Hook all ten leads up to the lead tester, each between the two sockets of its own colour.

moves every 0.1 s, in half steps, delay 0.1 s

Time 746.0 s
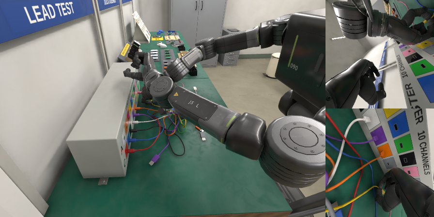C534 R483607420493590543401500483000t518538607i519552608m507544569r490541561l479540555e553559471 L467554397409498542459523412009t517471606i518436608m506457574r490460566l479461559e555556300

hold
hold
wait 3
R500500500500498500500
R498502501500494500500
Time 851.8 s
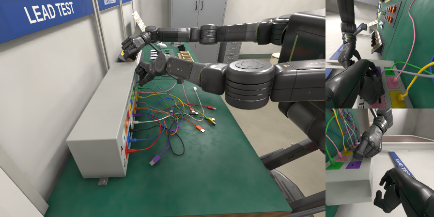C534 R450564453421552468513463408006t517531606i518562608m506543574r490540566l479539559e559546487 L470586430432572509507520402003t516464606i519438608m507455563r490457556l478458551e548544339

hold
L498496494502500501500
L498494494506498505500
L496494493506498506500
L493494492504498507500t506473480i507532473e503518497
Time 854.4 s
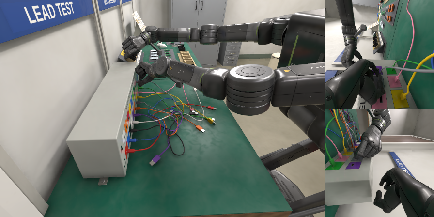C534 R450564453421552468513463408006t517531606i518562608m506543574r490540566l479539559e559546487 L469585430426566511503521402003t517464605i519438608m507455563r490457556l478458551e548547337

hold
L496504493
L498502494
L501502496
L503502495
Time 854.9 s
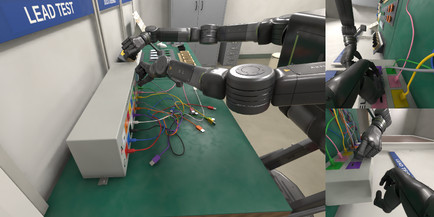C534 R450564453421552468513463408006t517531606i518562608m506543574r490540566l479539559e559546487 L469585430426567511504520402003t517464605i519438608m507455563r490457556l478458551e548546337

hold
hold
hold
L503502495499502504500
L503504495498506507500
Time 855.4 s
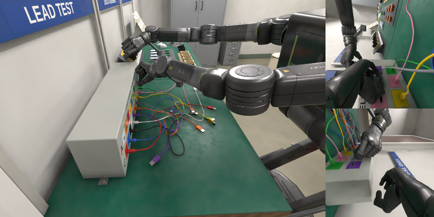C534 R450564453421552468513463408006t517531606i518562608m506543574r490540566l479539559e559546487 L469585430426567511504520402003t517464606i519438608m507455563r490457556l478458551e548546337

L502504493498506507500t506473483i508532472
L500504494497504505500
L499504496501500504500
L499502496504498501500
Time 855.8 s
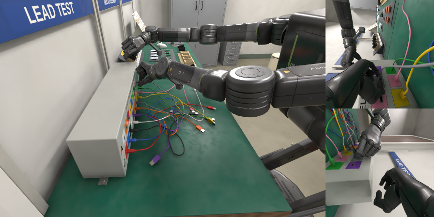C534 R450564453421552468513463408006t517531606i518562608m506543574r490540566l479539559e559546487 L469585430424563512500519402003t517464606i518437608m507455563r490457556l478458551e548547336

hold
L496502495500500500500
hold
hold
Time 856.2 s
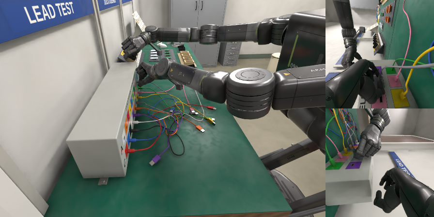C534 R450564453421552468513463408006t517531606i518562608m506543574r490540566l479539559e559546487 L469585430423563513500520402003t517464606i518437608m507455563r490457556l478458551e548548336

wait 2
L497502497
L498502499
L496502499499498498500
L496502499498498499500
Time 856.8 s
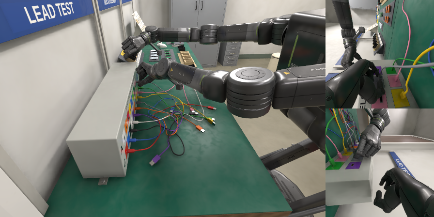C534 R450564453421552468513463408006t517531606i518562608m506543574r490540566l479539559e559546487 L469585430423563513500520402003t517464606i518437608m507455563r490457556l478458551e548548336

L493502498502500499500
L493502496506502500500
L493504496504500501500
L491504497500498500500
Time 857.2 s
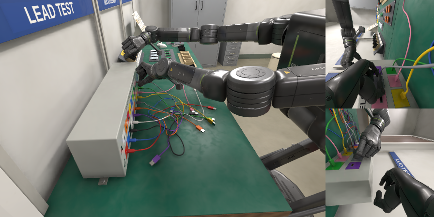C534 R450564453421552468513463408006t517531606i518562608m506543574r490540566l479539559e559546487 L469585430423563513500520402003t517465605i518438608m507455563r490457556l478458551e548547337

hold
L491502498
Lt505472480i507531477
hold
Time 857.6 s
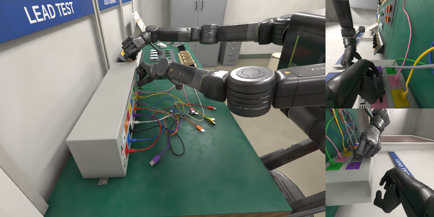C534 R450564453421552468513463408006t517531606i518562608m506543574r490540566l479539559e559546487 L469585430423563513500520402004t517465605i518438608m507455563r490457556l478458551e548548337

hold
L493502498
L497500497
L499500498
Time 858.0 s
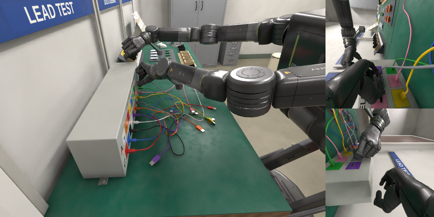C534 R450564453421552468513463408006t517531606i518562608m506543574r490540566l479539559e559546487 L468585430423563513501520402003t517465605i518438608m507455563r490457556l478458551e548548337

L503498497
hold
L501498498500500500500
Lt505472478i507532475
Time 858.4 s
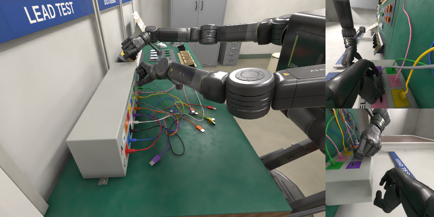C534 R450564453421552468513463408006t517531606i518562608m506543574r490540566l479539559e559546487 L469585430423563512501520402003t517464606i518437608m507455563r490457556l478458551e548548336

hold
hold
Lt502484491i503519490
Lt500501500i500501500
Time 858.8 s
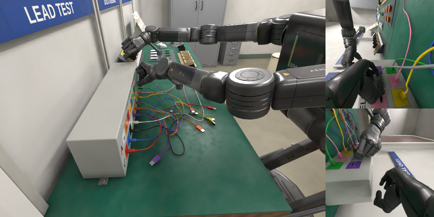C534 R450564453421552468513463408006t517531606i518562608m506543574r490540566l479539559e559546487 L469585430423563512501520402003t517464606i518437608m507455563r490457556l478458551e548548336

Li500499500
Lt500502500i499497500
Lt500502500i499497500
Lt500503500m500501502r500501501l500501501
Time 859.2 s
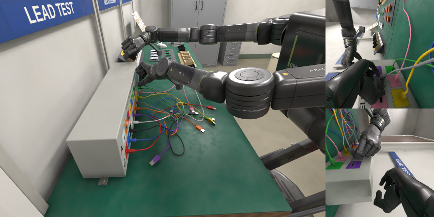C534 R450564454421552468513463408006t517531606i518562608m506543574r490540566l479539559e559546487 L469586430423563512501520402005t517466606i518436609m507455563r490457556l478458551e548548336

Lt500504500i500500499m500501505r500500503l500500503
Lm500502507r500501504l500501504
L504498499m500501507r500502507l501503504
Lm500500506l501502505
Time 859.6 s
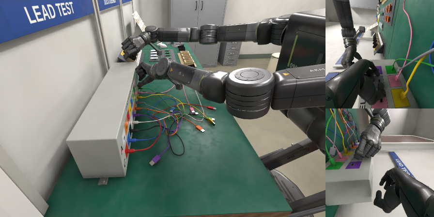C534 R450564453421552468513463408006t517531606i518562608m506543574r490540566l479539559e559546487 L468585430423563512501520402009t517470606i518435608m507457569r490458560l478459554e548548336

L506498498499500498500r500501504
L508498498497500497500r500500502
L510498499494500494500m500500501r500500502l500500502
L510498499494500494500
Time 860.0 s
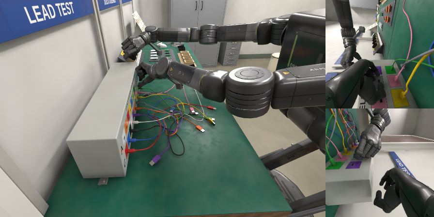C534 R450564453421552468513463408006t517531606i518562608m506543574r490540566l479539559e559546487 L469586430424564511501519402009t517470606i518435608m507457573r490460565l479461558e548547336

L508498500496500493500
L508498500496500493500
L510496499494500494500
L510496499493500492500
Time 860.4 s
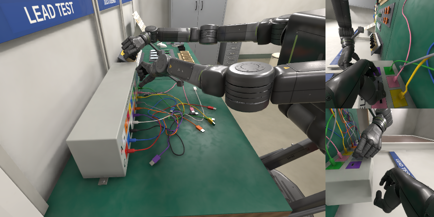C534 R450564453421552468513463408006t517531606i518562608m506543574r490540566l479539559e559546487 L470586430428568509502515401009t517470606i518435608m507457574r490460566l478461560e548545337

L510498499493500492500
L510498499496500493500e502502512
L510498499496500493500e502506512
L510498499496498493500
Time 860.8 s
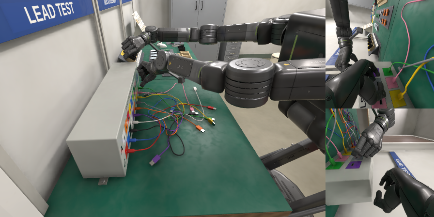C534 R450564453421552468513463408006t517531606i518562608m506543574r490540566l479539559e559546487 L472586430431573506503511401009t517470606i518435608m507457574r490460566l478461560e548543339

L508496500494498494500
L508496500494500494500
L508496500494500494500
L510498497495500491500
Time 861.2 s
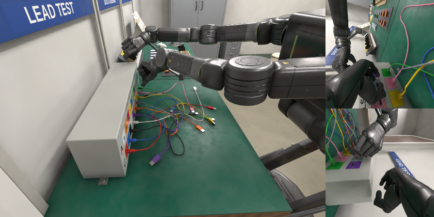C534 R450564453421552468513463408006t517531606i518562608m506543574r490540566l479539559e559546487 L473586430435576503503507400009t517470606i518435608m507457574r490460566l478461560e548542341

L510498497495500491500
L510498499496500493500
L508496500494500494500
L508496500494500494500
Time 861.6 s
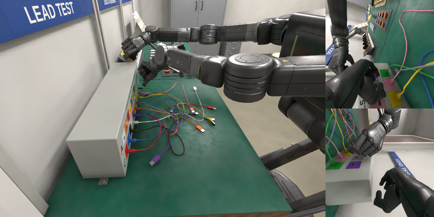C534 R450564453421552468513463408006t517531606i518562608m506543574r490540566l479539559e559546487 L475587430439579500504503400009t517470606i518435608m507457574r490460566l478461560e548541343

L508496498496500495500
L506498498
hold
hold
L510498497499508498500t501499500i500502500
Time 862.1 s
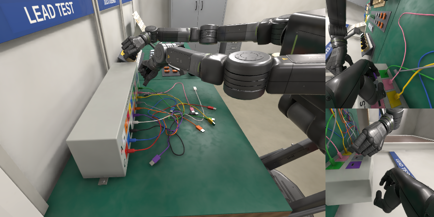C534 R450564453421552468513463408006t517531606i518562608m506543574r490540566l479539559e559546487 L475587430442581498504500400009t517470606i518435608m507457574r490460566l478461560e549541345

L516500497499518498500t501497499i500503499r500500499l501500499
L520502496499528498500t501499500i500502500r500501500l501500500
L522504497499532498500t500496499i500504499r500500499l500500499
L522502497499532496500t500501501i500500501r500500501l500500501
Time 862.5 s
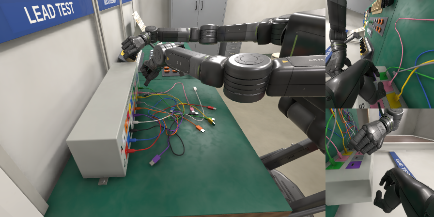C534 R450564453421552468513463408006t517531606i518562608m506543574r490540566l479539559e559546487 L478587431443582504493500400006t518468605i518438607m507457574r490460566l479461559e548542343

L524504497499532496500e501510504
L524510497501534496500t500502501e502506508
L520516496499534498500e505510515
L516526499499532498500r500500499l500500499e509514529
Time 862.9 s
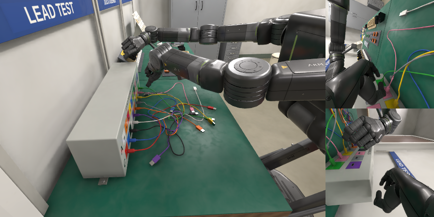C534 R450564453421552468513463408006t517531606i518562608m506543574r490540566l479539559e559546487 L482589431447583516471500404007t518469606i518438608m507457574r490460567l479461560e549545342

L515536500499530498500e511514536
L512536498500526500500e512512538
L510528497501520502500e510512534
L508524498e508512527
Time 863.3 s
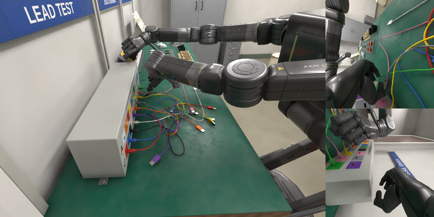C534 R450564453421552468513463408006t517531606i518562608m506543574r490540566l479539559e559546487 L484595432452584526454500411007t518469606i518438608m507457574r490460566l479461559e550547347

L505524496500504500500e508512520
L504514499e505506515
hold
L503498497
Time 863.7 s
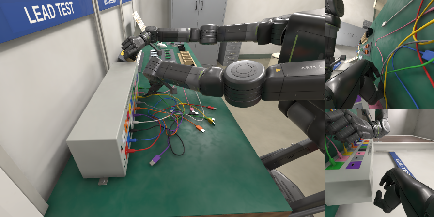C534 R450564453421552468513463408006t517531606i518562608m506543574r490540566l479539559e559546487 L485600432454584529447500415007t518469606i518438608m507457574r490460566l478461559e551550351

hold
hold
hold
Lt500497500i500503500
Lt500495500i501505500
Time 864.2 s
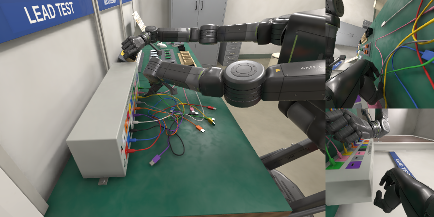C534 R450564453421552468513463408006t517531606i518562608m506543574r490540566l479539559e559546487 L485601432454584529447500415007t518469606i518438608m507457574r490460566l478461559e551550350

Li501505500
Li501505500
Lt500498500i500505500
Li500505500
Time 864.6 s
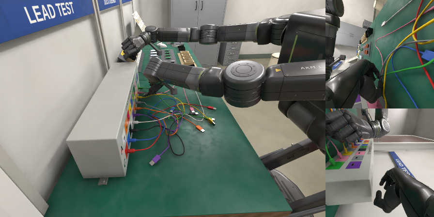C534 R450564453421552468513463408006t517531606i518562608m506543574r490540566l479539559e559546487 L485601432454584529447500415000t518464607i519444608m507457574r490460566l478461559e551550350

Lt500498500i501505499
Lt500497500i501505499
Lt500496499i501505498
Lt499495500i500505498
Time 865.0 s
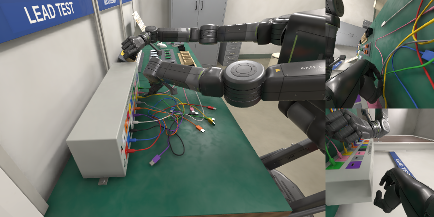C534 R450564453421552468513463408006t517531606i518562608m506543574r490540566l479539559e559546487 L485601432454584529447500415000t518463607i519448609m507457574r490460566l478461559e551550350

Lt500494497i501506496
Lt502482488i504517487m500500498r500499498l500500498
Lt505473477i507525475m500500497r500500497l501500497
Lt505471474i507527472m500500497r500500497
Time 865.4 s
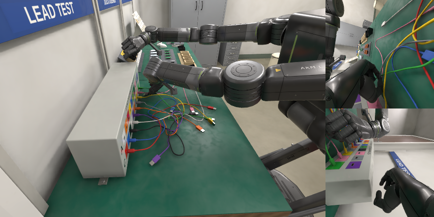C534 R450564453421552468513463408006t517531606i518562608m506543574r490540566l479539559e559546487 L485601432454584529447500415000t518460606i519450608m507457573r490459565l478461558e551550350

Lt505471475m500500497r500500497l501499497
Li507526473m500500497r500500497
Li507527473m500500497r500500497l500500498
Lm500500497r500500497l500500498
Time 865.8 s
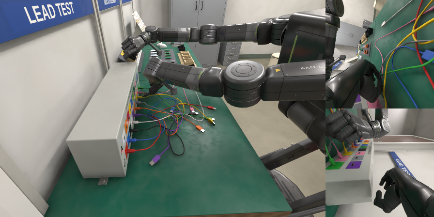C534 R450564453421552468513463408006t517531606i518562608m506543574r490540566l479539559e559546487 L485601432454584529447500415000t518459606i519449608m507457569r490460561l479460555e551550350

Lm500500497l500500498
Lm500500497r500499497l500499498
L503496497m500500497
L503488497m500499498l500499499
